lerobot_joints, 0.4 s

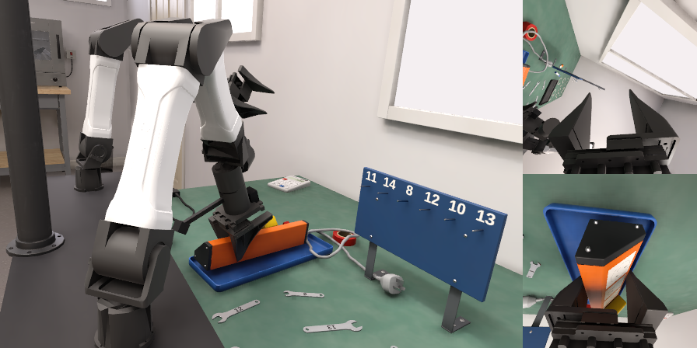R joints 47 24 119 20 100 36, 315 -39 38, 34 9 -94, -16 99 4, 58. L joints -10 9 121 -44 20 -52, 535 238 332, 51 -86 2, 47 30 83, 65. Camera 11 -703 424, 47 84 -28, 88 -47 6
{"right_j1.pos": 46.5, "right_j2.pos": 23.9, "right_j3.pos": 118.7, "right_j4.pos": 19.7, "right_j5.pos": 100.4, "right_j6.pos": 35.8, "right_grip.pos": 77, "left_j1.pos": -10.4, "left_j2.pos": 9.4, "left_j3.pos": 121.1, "left_j4.pos": -44.5, "left_j5.pos": 20.5, "left_j6.pos": -52.3, "left_grip.pos": 87}

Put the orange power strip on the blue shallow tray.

{"right_j1.pos": 45.2, "right_j2.pos": 28.6, "right_j3.pos": 114.1, "right_j4.pos": 23.7, "right_j5.pos": 97.2, "right_j6.pos": 35.6, "right_grip.pos": 63, "left_j1.pos": -10.4, "left_j2.pos": 9.4, "left_j3.pos": 121.1, "left_j4.pos": -44.5, "left_j5.pos": 20.5, "left_j6.pos": -52.3, "left_grip.pos": 87}
